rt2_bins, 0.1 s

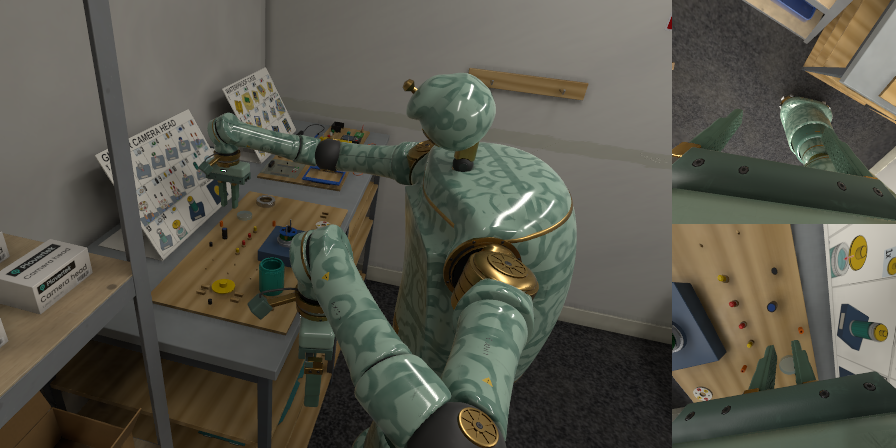R 587 -382 955, -2 0 -100, 96 -28 -2, 22. L 341 270 1021, 0 0 -100, -1 -100 0, 110. Base. Camera 359 801 1586, -5 -87 -50, -100 2 8

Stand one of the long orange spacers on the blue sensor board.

0 134 124 118 128 128 128 204 128 128 128 128 128 128 0 128 128 128
